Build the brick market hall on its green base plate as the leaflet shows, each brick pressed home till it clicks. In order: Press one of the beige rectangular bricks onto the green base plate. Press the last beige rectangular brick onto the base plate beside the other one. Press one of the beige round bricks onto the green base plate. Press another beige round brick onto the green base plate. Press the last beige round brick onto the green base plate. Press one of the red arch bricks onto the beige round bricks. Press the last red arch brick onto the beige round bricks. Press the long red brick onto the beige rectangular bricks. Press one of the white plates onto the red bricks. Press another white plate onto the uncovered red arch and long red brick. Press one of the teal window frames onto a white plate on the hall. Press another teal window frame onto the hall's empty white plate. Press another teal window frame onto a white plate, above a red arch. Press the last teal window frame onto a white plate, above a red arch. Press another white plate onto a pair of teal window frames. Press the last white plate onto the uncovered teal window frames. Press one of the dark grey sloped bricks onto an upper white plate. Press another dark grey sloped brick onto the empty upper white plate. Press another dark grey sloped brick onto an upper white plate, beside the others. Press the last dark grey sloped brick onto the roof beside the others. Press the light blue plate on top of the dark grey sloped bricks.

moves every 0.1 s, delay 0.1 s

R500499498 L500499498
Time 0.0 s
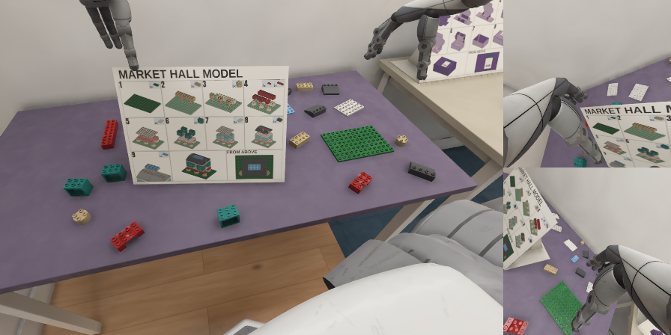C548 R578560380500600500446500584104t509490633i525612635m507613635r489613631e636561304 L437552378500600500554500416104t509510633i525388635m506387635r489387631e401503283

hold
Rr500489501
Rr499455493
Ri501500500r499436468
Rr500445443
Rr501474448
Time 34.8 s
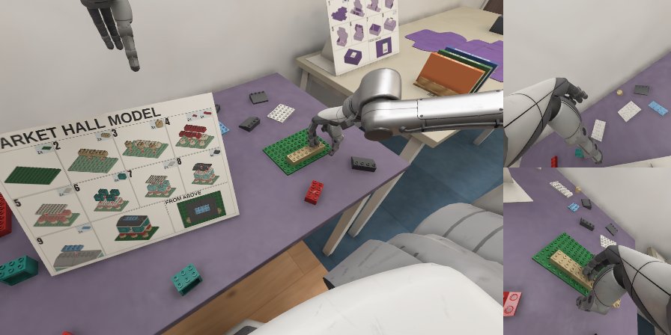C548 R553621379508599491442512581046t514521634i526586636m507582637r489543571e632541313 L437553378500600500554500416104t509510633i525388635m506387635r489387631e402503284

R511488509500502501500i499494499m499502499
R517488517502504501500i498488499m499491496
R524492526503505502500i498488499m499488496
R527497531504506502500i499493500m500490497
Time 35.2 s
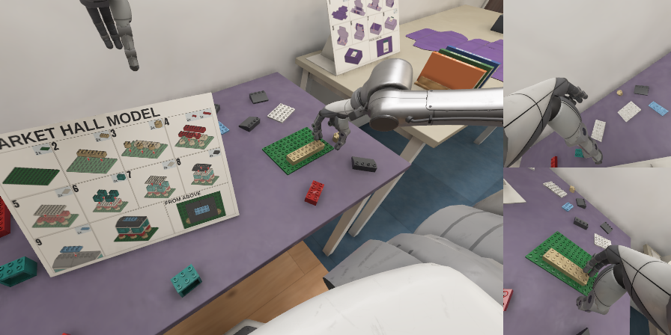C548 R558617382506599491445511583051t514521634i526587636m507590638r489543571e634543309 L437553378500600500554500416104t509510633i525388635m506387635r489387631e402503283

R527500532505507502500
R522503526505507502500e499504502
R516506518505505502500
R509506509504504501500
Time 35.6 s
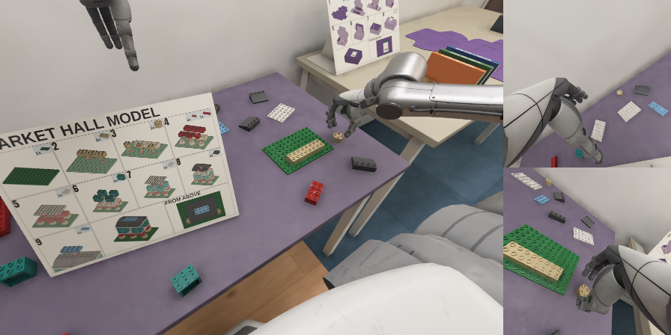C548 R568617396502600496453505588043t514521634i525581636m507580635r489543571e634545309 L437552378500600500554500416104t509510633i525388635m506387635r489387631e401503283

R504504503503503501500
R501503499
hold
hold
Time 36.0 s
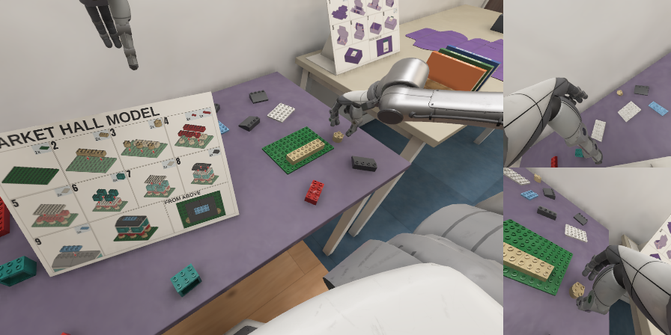C548 R571620399500600499456501590043t514521634i525580636m507580635r489543571e635548308 L437552378500600500554500416104t509510633i525388635m506387635r489387631e401502283

hold
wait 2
R500502499
R500506499
R500512499501501500500
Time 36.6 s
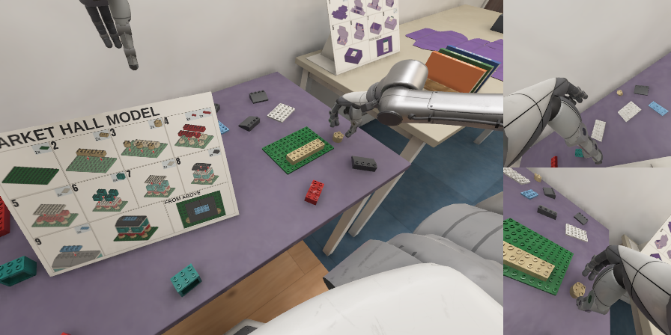C548 R571621399500600499456501590043t514521634i525580636m507580635r489543571e635548308 L437552378500600500554500416104t509510633i525388635m506387635r489387631e402502283

R500515498
R500512498
R500508499
R500503499
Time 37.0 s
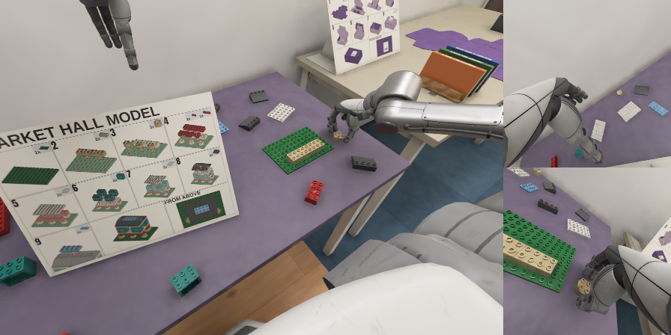C548 R571626399500600500457500590043t514521634i525580636m507580635r489543571e635552308 L437552378500600500554500416104t509510633i525388635m506387635r489387631e401502283

hold
hold
Rt500499500i500497500m500498500
Rt500503501i500494500m500495500
Rt500503500m500495500
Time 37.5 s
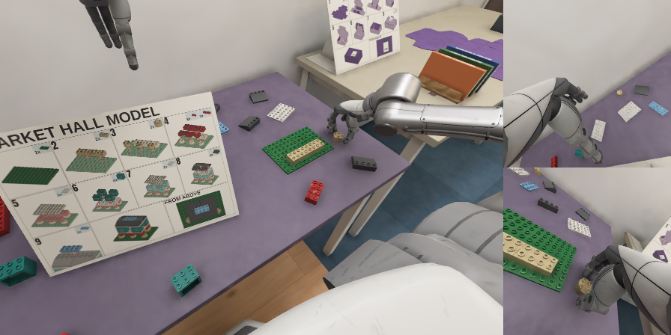C548 R571627399500600500457500590042t514521634i525579636m507579635r489543571e635553308 L437552378500600500554500416104t509510633i525388635m506387635r489387631e401502283

Rt501504500i500494500m500495500
Rt501505500i500494500m500495500
Ri500494500m500495500
Rt501504500i500494500m500495500
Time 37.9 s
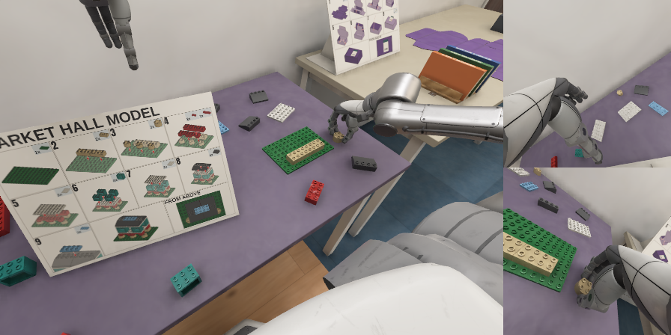C548 R571627399500600500457500590030t515526634i525571636m507573635r489543571e635553308 L437552378500600500554500416104t509510633i525388635m506387635r489387631e401502283

Rt500500499i500499500m500495500
Rm500494500
Rt501512498i499494498m500496498r500500499
Rt502523495i499488497m499493496r500500497
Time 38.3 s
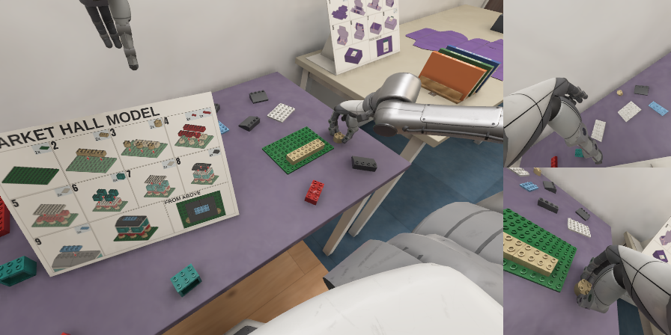C548 R571627399500600500457500590027t514525634i525569636m507568636r489543571e635553308 L437552378500600500554500416104t509510633i525388635m506387635r489387631e401502283

Rt502520496i499491498m499495497
Rt502519495i499489497m499492497r500500497
Rt502520494i498488496m500491496r500500497
Rt502521494r500500497
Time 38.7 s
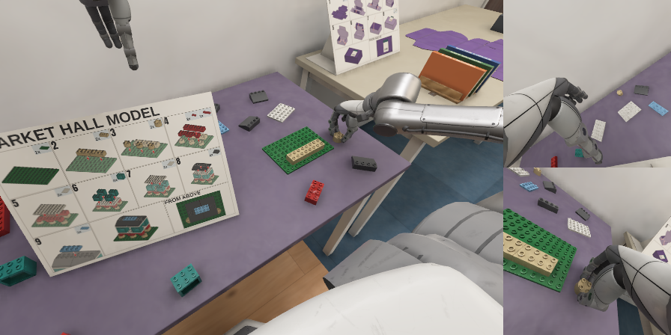C548 R571627399500600500457500590024t515528634i526569636m506569635r489543568e635553308 L437552378500600500554500416104t509510633i525388635m506387635r489387631e401502283

R499497499t502521494r500500497
R498494499t502522494i498488496r500501497
R492489500500499500500t502522493i498487496m499491496r500501497
R484485501500498500500t502523493r500501497
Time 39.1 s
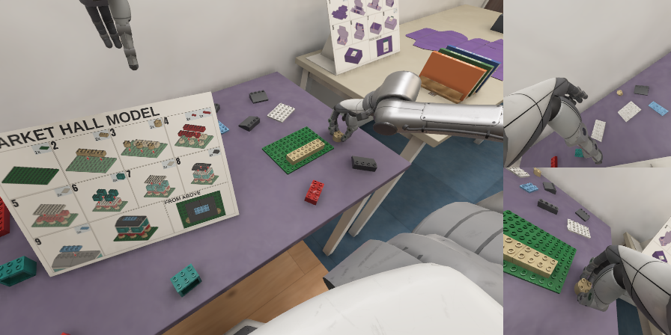C548 R570626399500600500457500590024t515528634i526568636m507569635r489544564e634552309 L437552378500600500554500416104t509510633i525388635m506387635r489387631e401502283

R472481503500496500500t502523493m500490496
R464480504500495500500t502524493i497486495m500490496r500501498
R460482505500494500500t502525492m500489496
R462486505500494500500t502527491i497485494m499489495r500502499
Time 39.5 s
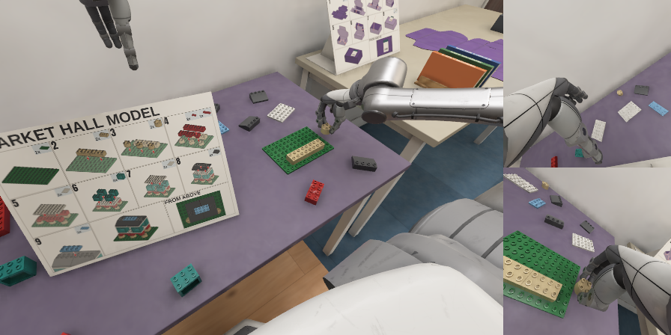C548 R557619401501600500452500587023t515529634i526568636m507568635r489545561e631548315 L437552378500600500554500416104t509510633i525388635m506387635r489387631e402502283

R470492504500495500500t503528490m499488495
R480498502500495501500t503528491
R490502500t502528491i497484495
R497502499501498501500t502527491
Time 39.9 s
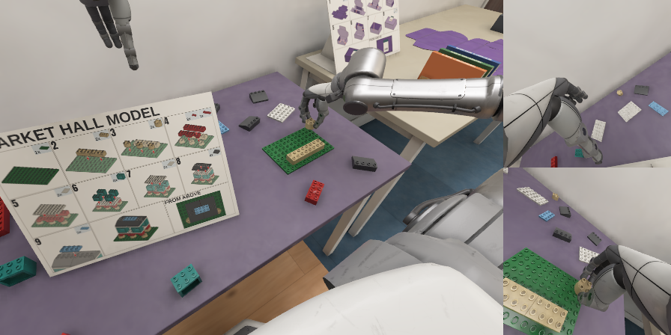C548 R546617403500600500445500583023t515529634i526568635m506568635r489547560e626549323 L437552377500600500554500416104t509510633i525388635m506387635r489387631e402502283

R500501498t502528490
Rt502528490
Rt502528490
Rt502527491
Rt502527491i497483494
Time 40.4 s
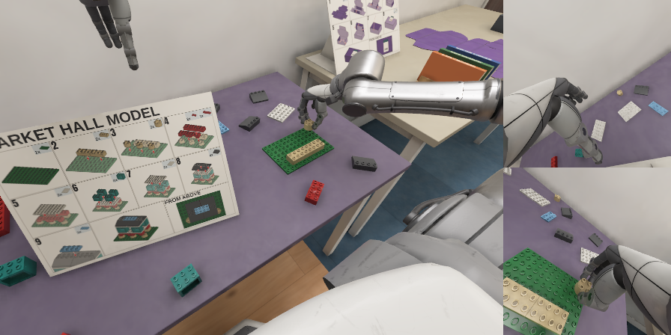C548 R546618403500600500444500583023t515529634i526569636m506568635r489547560e626551324 L437552378500600500554500416104t509510633i525388635m506387635r489387631e402502283

Rt502527491
Rt502527491
Rt502527491
R500499499t502527491
R500502499499500500500t501527491
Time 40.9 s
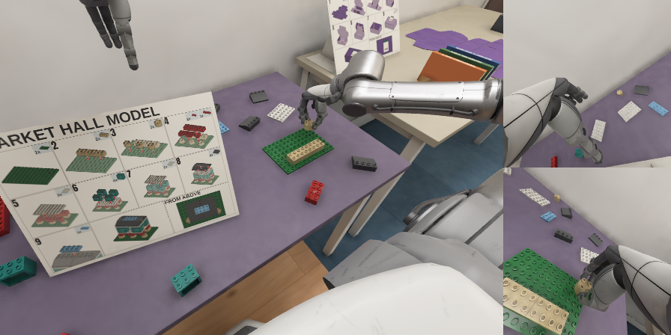C548 R546618403500600500444500583023t515529634i525569636m506568635r489547560e626551324 L437552378500600500554500416104t509510633i525388635m506387635r489387631e402502283

R500505500499500501500t501527491
R500509500499500502500t501527491
R500513499t501527491
R500512499t501527491
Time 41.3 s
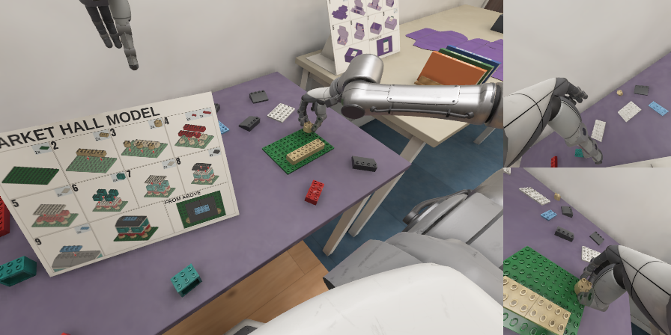C548 R546621403498600499444500583023t515529634i525569636m506568635r489547560e625553324 L437552378500600500554500416104t509510633i525388635m506387635r489387631e402502283

R500509499t501527491
R500505499t501527491
R500502498t501527491m501489496
Rt501527491
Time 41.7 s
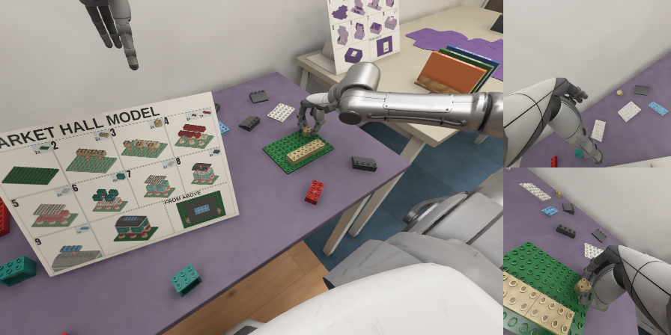C548 R546625404498600499444500583023t515529634i525569636m506568635r489547560e625558324 L437552377500600500554500416104t509510633i525388635m506387635r489387631e402502283

R500500498t501527491
Rt501527491
Rt500527491
Rt500527491
Rt500527491
Rt500527491
Rt500527491
Rt500527491
R500502499t500527491
R500504499t500527491
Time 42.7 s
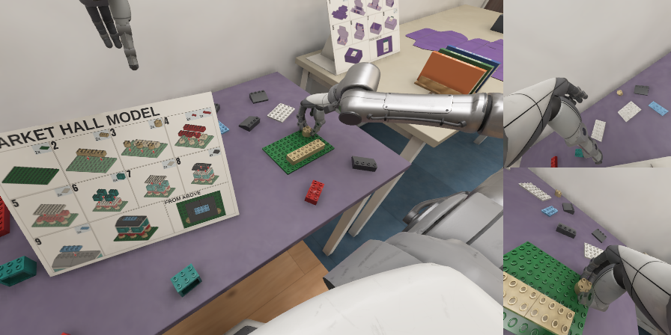C548 R546625404498600499444500583023t515529634i526569636m507569635r489547560e625558324 L437552378500600500554500416104t509510633i525388635m506387635r489387631e402502283

R500507498t500527491
R500510498t500527491
R500509499t500527491
R500510498t500528491m499490496
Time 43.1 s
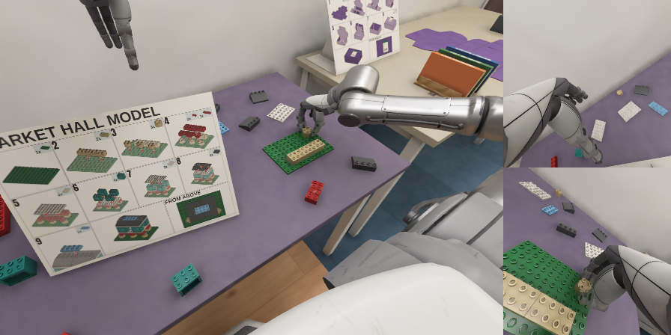C548 R546626404498600499444499583023t515528634i525568635m507568635r489547560e625559324 L437552378500600500554500416104t509510633i525388635m506387635r489387631e402503283

Rt503528490i498485495m499489495
Rt503528490
Rt503528490i498486495
Rt503529491
Rt503529491
Rt503529491
Rt503529491
Rt503529491
Rt503533489i497484495m499487495
R501507498t504537487i497482494m499485494
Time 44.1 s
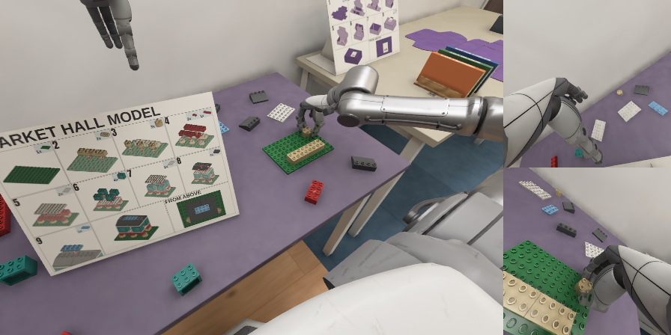C548 R546626404498600499444499583023t515528633i526567635m507567634r489547560e625560325 L437552378500600500554500416104t509510633i525388635m506387635r489387631e402503284

R501504498t504537486
R500502498t504537486i497481493
R500500498t503528490i497486495m500488495
Rt501510498i499495499m500496499
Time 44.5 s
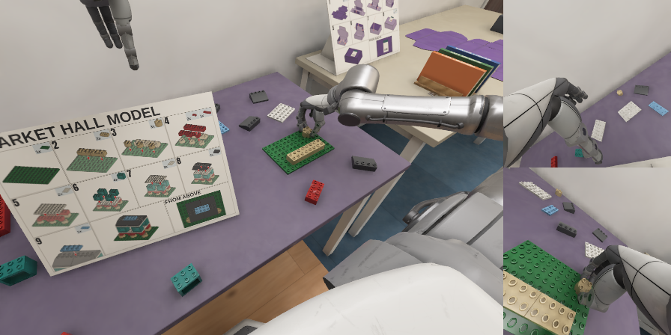C548 R546626404498600499444500583022t515529634i526567635m506567634r489547560e625559324 L437552378500600500554500416104t509510633i525388635m506387635r489387631e402503283

R500500498t500499500i500501500m500500499
Rm500501500
Rt500499500
Ri500501500m500501500
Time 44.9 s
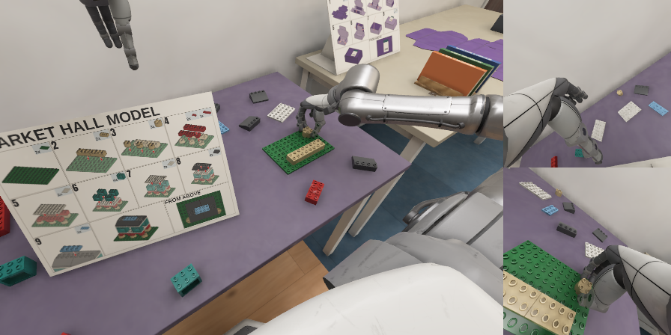C548 R546626404498600499444500583027t515526634i526569636m506569634r489547560e625559324 L437552378500600500554500416104t509510633i525388635m506387635r489387631e402502283

Rt500498500i500503500m500503500
Rt499494499i500509499m500508500r500499503
Rt499493500i499511500m501510501r500499506
Rt499496500i499507500m501507501
Rt500500501r500499506
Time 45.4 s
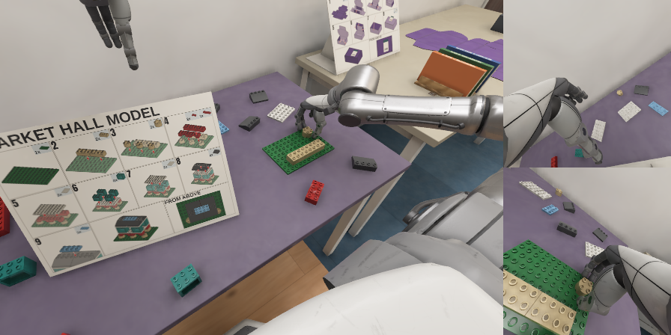C548 R546626403498600499444500583042t514521633i526579635m506578635r489545564e625559324 L437552377500600500554500416104t509510633i525388635m506387635r489387631e402502283

Rr500499505
R500498499r500498504
R500495499
R500491499r500499501
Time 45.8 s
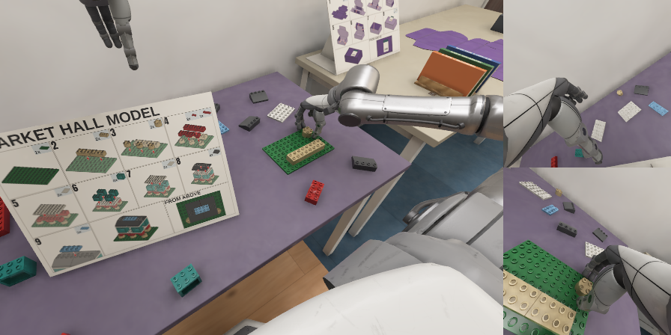C548 R546626403498600499444500583042t514521634i525580635m507579635r489544570e625559324 L437552377500600500554500416104t509510633i525388635m506387635r489387631e402502283

R500484499
R500477498
R500474498
R500475498
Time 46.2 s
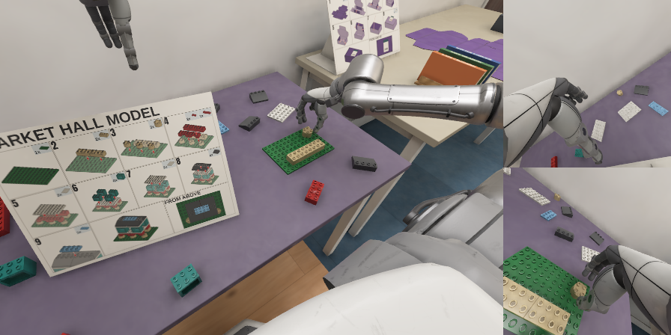C548 R546619403498600499444500583042t514521634i525580635m507579635r489543571e625553324 L437552377500600500554500416104t509510633i525388635m506387635r489387631e402502283

R500481499
R500488499
R500494499
hold
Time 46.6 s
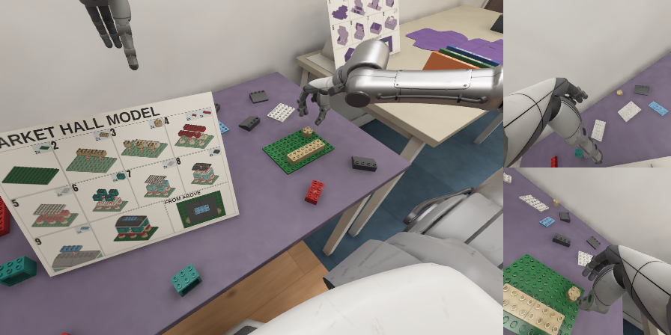C548 R546612403498600499444500583042t514521634i525580635m507579635r489543571e625546324 L437552378500600500554500416104t509510633i525388635m506387635r489387631e402502283

hold
hold
B500497502
B500489508
B501476518
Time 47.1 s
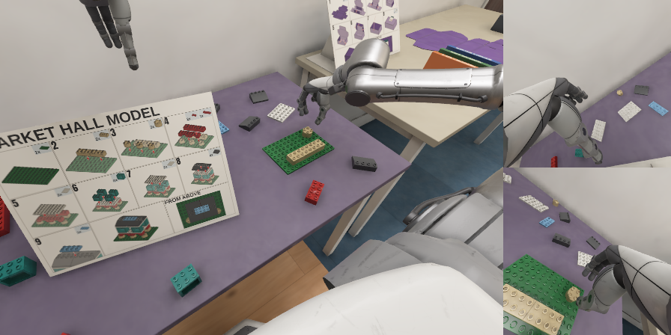C548 R546612404498600499444500583042t514521634i525580635m507579635r489543571e626546324 L437552378500600500554500416104t509510633i525388635m506387635r489387631e402502283

B502464527
B503454534
B503448539
B504444542
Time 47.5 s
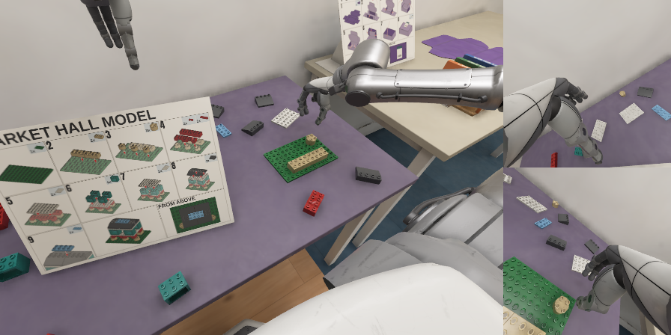C548 R546612404498600499444500583042t514521634i525580635m507579635r489543571e626546324 L437552378500600500554500416104t509510633i525388635m506387635r489387631e402502283

B504444543
B504446541
B503451537
B503459531
